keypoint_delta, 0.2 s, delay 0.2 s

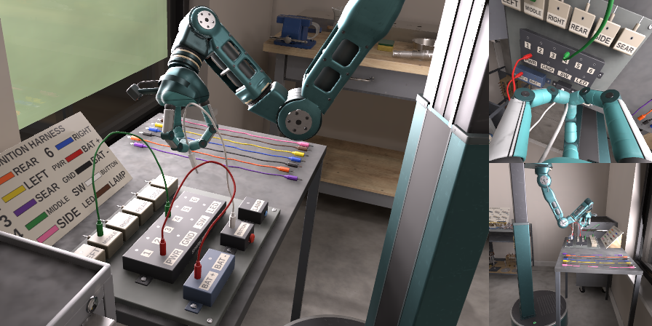R -86 424 859, 11 97 -21, 52 12 85, 0, tips 0 -10 137, 4 2 137, -8 5 136. Base. Camera 1397, 3 46 89, 100 -6 0

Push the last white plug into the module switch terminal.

R494513580458509581460501580t500507495i490494492m508495494 B500500500
